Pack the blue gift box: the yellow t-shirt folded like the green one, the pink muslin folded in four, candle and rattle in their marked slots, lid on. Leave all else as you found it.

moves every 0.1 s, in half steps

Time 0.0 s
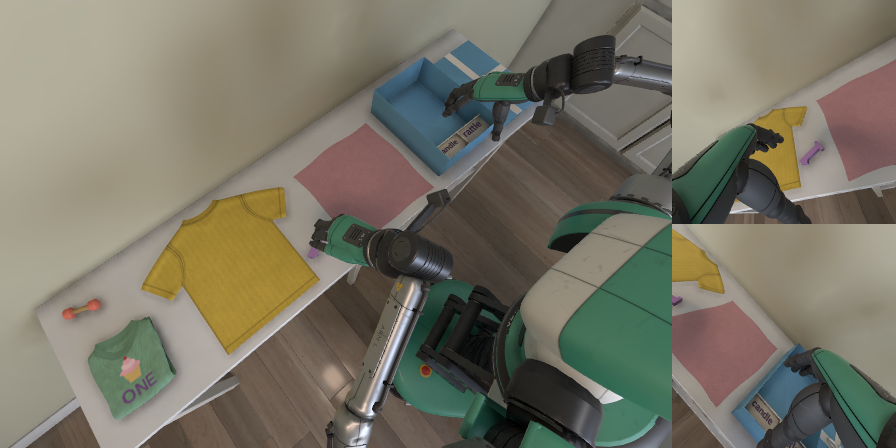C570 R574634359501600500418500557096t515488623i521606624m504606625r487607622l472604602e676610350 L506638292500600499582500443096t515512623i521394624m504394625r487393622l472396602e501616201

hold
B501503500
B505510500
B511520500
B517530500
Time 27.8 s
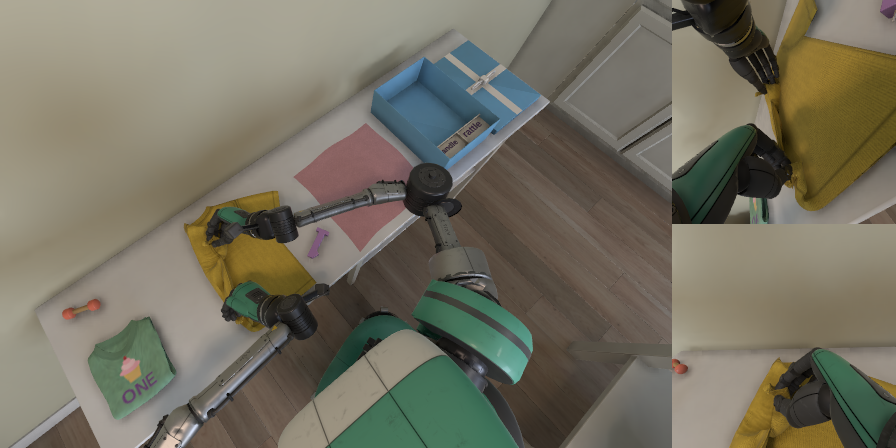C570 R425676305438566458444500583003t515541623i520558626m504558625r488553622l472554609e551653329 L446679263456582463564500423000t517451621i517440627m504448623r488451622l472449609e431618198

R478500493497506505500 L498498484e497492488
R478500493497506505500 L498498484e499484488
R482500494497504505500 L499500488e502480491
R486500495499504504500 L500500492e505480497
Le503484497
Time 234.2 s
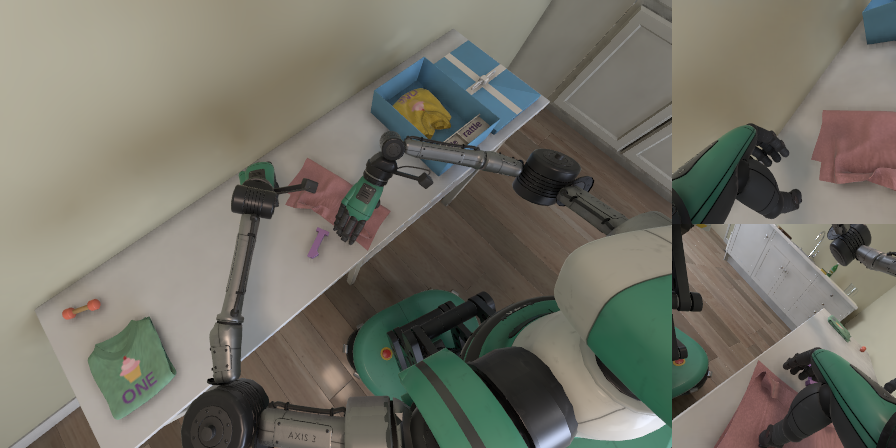C570 R516681319493599489447487417088t516498625i521600626m504601626r487598622l472599605e610639330 L461665334499600504524504403046t515484625i521423626m504422625r487422622l473420609e461622224

R506510509495500503500t500501499m500495500r500496500l500498501
R506508509t499501499m500495500r500495500l500495502
R508508508494500501500t499504500i500497500m500495500r500495500
R508508508494500501500t499505500i500495500m500495500r500495500l501494503
R506508509t500504500i500494500m500495500r500495500l501495502
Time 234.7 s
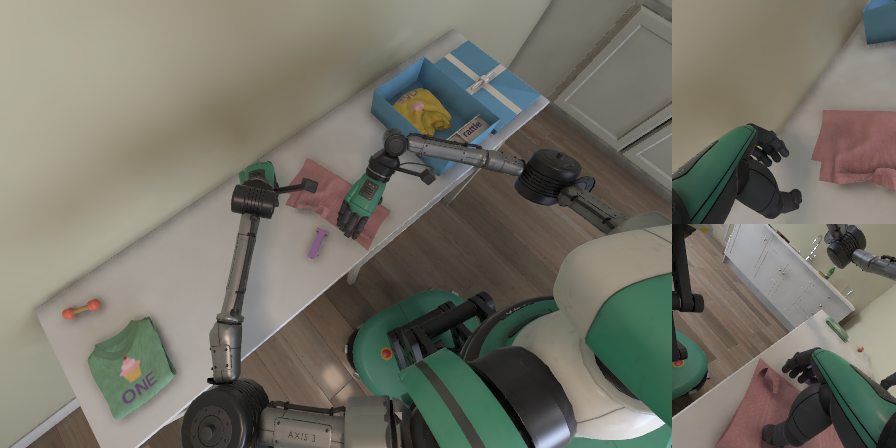C570 R517681320492599487447484417073t515504624i521592626m504593625r487591622l472593608e611640331 L461665334499600504524504403046t515484625i521423626m504422625r487422622l473420609e461622224

R506508509495500503500t500504500m500495500r500495500l500495502
R506508507t500504500i500495500m500495500r500495500l500495501
R506508507t500504500i500495500m500495500r500495500l500495501
R506508507496500501500t500504500i500495500m500495500r500495500l500496500
R506506507t500505500i500495500m500495500r500495500l500496500
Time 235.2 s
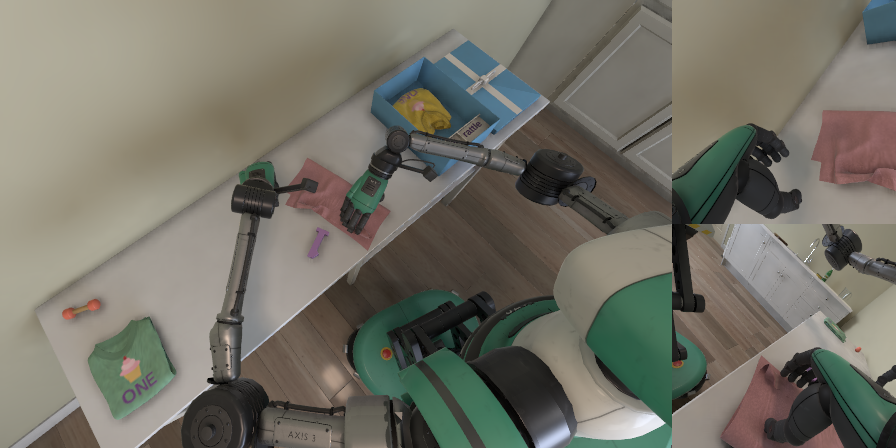C570 R518681322490598485447483417060t515510624i521585625m504585625r488584622l473585610e612640331 L461665334499600504524504403046t515484625i521423626m504422625r487422622l473420609e461622224

R506506507496500501500t500504500i500495500m500495500r500496500l500496500
R506506507497500503500t500504500i500495500m500495500r500495500l500496500
R506506507497500503500t500504500i500495500m500495500r500495500l500496500
R506506507496500501500t500504500i500495500m500495500r500495500l500496500
R503506505496500501500i500495500m500495500r500496500l500496500
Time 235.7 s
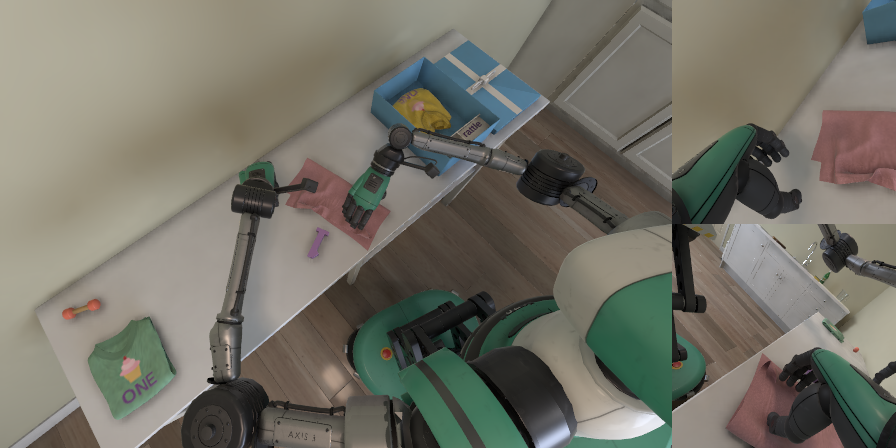C570 R519681324489598483447480418043t515518624i521577625m505577625r488575622l473578609e613641331 L461665334499600504524504403046t515484625i521423626m504422625r487422622l473420609e461622224

R503506503500500500500t500499501i500499500m499500500r500496500l500495500
R502508501503500497500t500504500i500497500m500499500r500496500l500495500
R500508500509500494500t500501501m500498500r500501500l500500499
R500508498512500491500t500501500m500498500r500497500l500497500
R499506496516500490500t500498501r500499500l500501500
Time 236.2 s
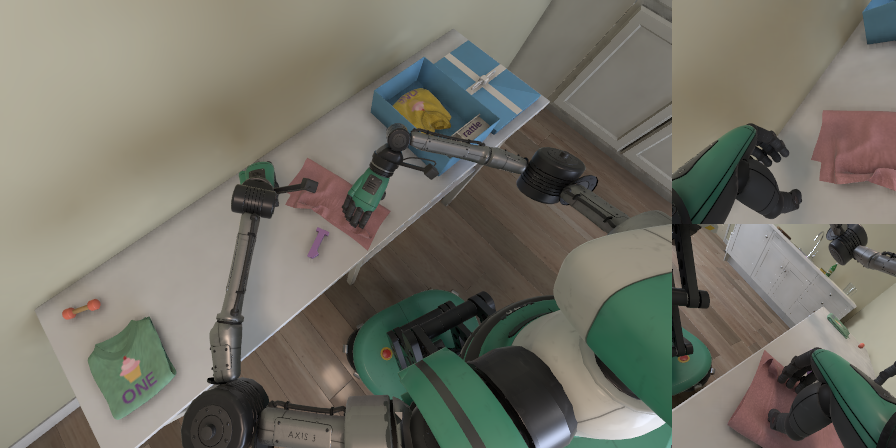C570 R519682324494599490446488417037t515522624i521573625m504574625r488571622l472573609e613639331 L461665334499600504524504403046t515484625i521423626m504422625r487422622l473420609e461622224

R499506496516500490500m500499500r500501500l500502500
R500504498511500493500
hold
R500502500t500498500
hold
Rt500498500
Rt500498500
hold
Rt500498500
